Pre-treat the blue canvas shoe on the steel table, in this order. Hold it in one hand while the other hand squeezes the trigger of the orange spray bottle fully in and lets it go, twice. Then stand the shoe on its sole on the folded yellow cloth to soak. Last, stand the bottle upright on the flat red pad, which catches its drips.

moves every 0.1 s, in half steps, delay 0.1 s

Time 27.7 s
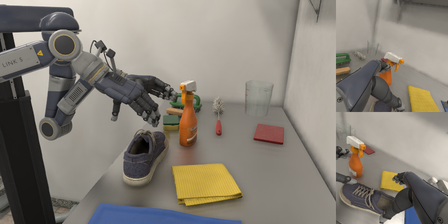C520 R476561404513596523597493478096t515487623i521605624m504606626r487607622l472604602e375538372 L492563443554556437418519446096t515512623i521395624m504393625r488393621l472395602e390597476

R471464421 L486504471524526506500
R475466428 L486502471524524506500
R476468434 L484504469524524506500
R478472442 L484504469524526506500
R481476451 L485504469524526506500
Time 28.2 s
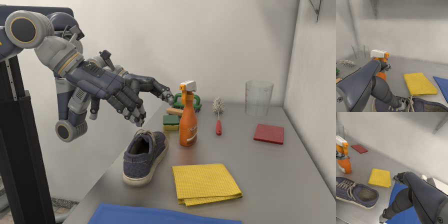C520 R469552383513596523597493478096t515487623i521605624m504606626r487607622l472604602e367536363 L488565435536573442407524472096t515512623i521395624m504393625r488393621l472395602e404600477

R483482461 L487504468524526506500
R485486469 L485504469524526506500
R491490480 L486504471524524506500e576488505
R494494493498500501500 L486504471522522506500
L487502474520520505500
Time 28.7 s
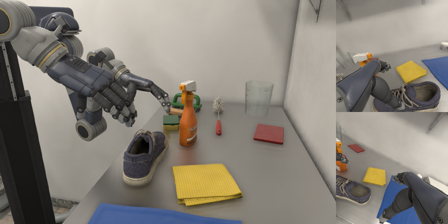C520 R466549374512596523597493478096t515487623i521605624m504606626r487607622l472604602e363534361 L484567426519587454402522501096t515512623i521395624m504393625r488393621l472395602e424599478

L488502476518520504500
L488502478516518504500
L489500482513514503500
L493500487509510502500
L494500491507508502500
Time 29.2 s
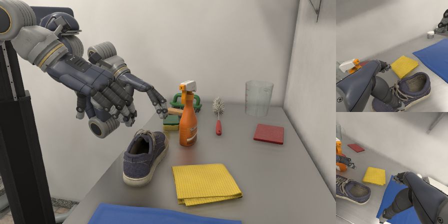C520 R466549374512597523597493478096t515487623i521605624m504606626r487607622l472604602e363534361 L481568421510593466403517520096t515512623i521395624m504393625r488393621l472395602e437595476

L494500493
hold
L498498501500500500500
hold
hold
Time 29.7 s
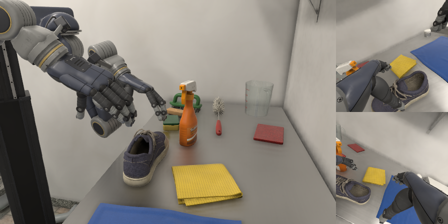C520 R466549374512597523597493478096t515487623i521605624m504606626r487607622l472604602e363534361 L480569420508594468404516523096t515512623i521395624m504393625r488393621l472395602e439594475

hold
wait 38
L497516497
L498534494500498500500
L497550490500496500500
L497560488
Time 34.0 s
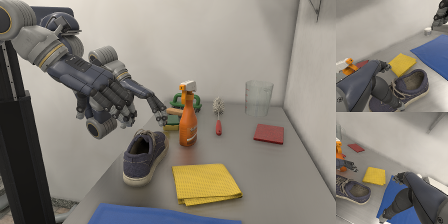C520 R466549374512597523597493478096t515487623i521605624m504606626r487607622l472604602e363534361 L481574419508594468404515522096t515512623i521395624m504393625r488393621l472395602e434596476

L497562490500498500500
L498558494500496500500
L499550498
L498542501
L498534501
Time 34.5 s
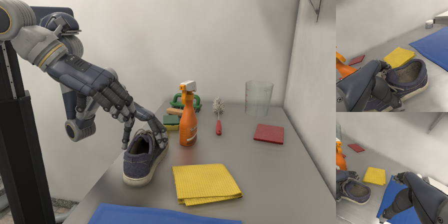C520 R466549374512597523597493478096t515487623i521605624m504606626r487607622l472604602e363534361 L481591417508595468403515520096t515512623i521395624m504393625r488393621l472395602e410600478

L496524501
L496512501
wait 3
Li501500500
hold
L500498500
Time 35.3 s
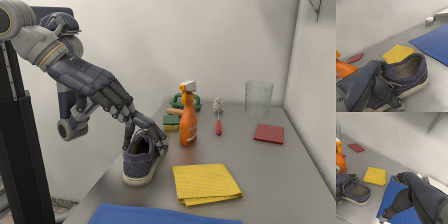C520 R466549374512597523597493478096t515487623i521605624m504606626r487607622l472604602e363534361 L480594417508594468403515520096t515512623i521394624m504393625r488393621l472395602e405600479

hold
hold
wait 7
Lt500497501i499501501m500501500r500502500l500501500
Lt500490501i499509501m500505500r500506500l500504502
Lt500491501i500508501m500505500l500503502
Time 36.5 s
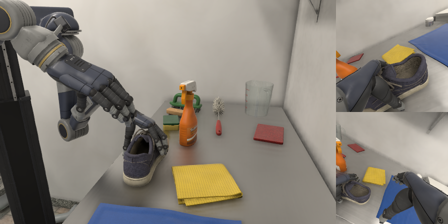C520 R466549374512597523597493478096t515487623i521605624m504606626r487607622l472604602e363534361 L481594417508594468403515520096t515510624i521395624m504394625r488395621l472397603e405600479

Lt500494500i500497499m500505500r500506500
Lt500495500m500505500r500506500
Lt500494500m500505500r500506500l500499499
Lt500494500m500505500r500506500
Lt500499500m500505500r499506500
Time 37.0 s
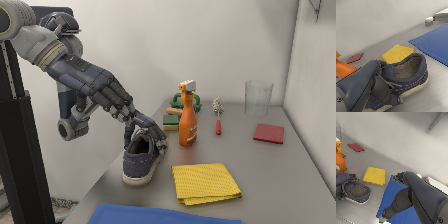C520 R466549374512597523597493478096t515487623i521605624m504606626r487607622l472604602e363534361 L481594417508594468403515520086t515499624i521395624m504402625r488404621l472398604e406600479

Lm500505500r499506500
Lm500505500r500506500
Lm500505500r500501500
Lm500505500
Lm500505500
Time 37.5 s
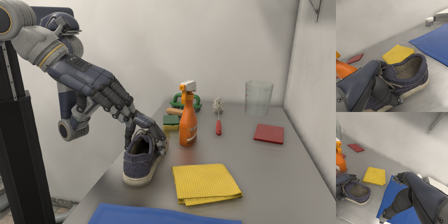C520 R466549374512597523597493478096t515487623i521605624m504606626r487607622l472604602e363534361 L481594417508595468403515520083t515500624i521395624m504410625r487410621l472399604e406600479

Lt500489501i500508502m500502500r500502500l500502501
Lt501472499i500517504m500506500r500504501l500503501
Lt502457494i499524504m500510499r500505500l500503502
Lt502455492i499520502m500513498r500507500l500504502
Lt502454491m500514498r500508500
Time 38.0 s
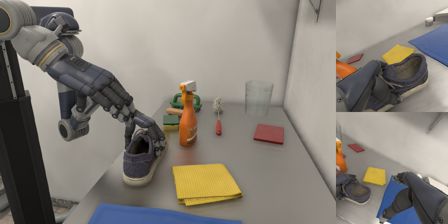C520 R466549374512597523597493478096t515487623i521605624m504606626r487607622l472604602e363534361 L481594417508595468403515520072t516497625i521408627m504412625r487410621l472401605e406600479

L498502501499498498500i500514500l500502501
Li500512500
Lm501513498
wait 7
Lt500455491i500512501r501508500
L498490501
L498476501
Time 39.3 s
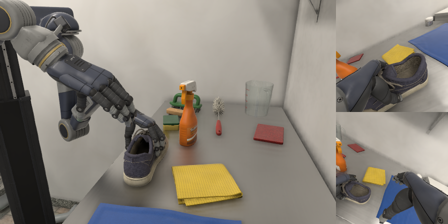C520 R466549374512597523597493478096t515487623i521605624m504606626r487607622l472604602e363534361 L481594417508595469403515520070t516496625i521410627m503412625r487410621l472401605e406600479

L498454499
L498436501
L507422496e621484495
L521412486
L538416473500502500500t499456491m502514498r500508500
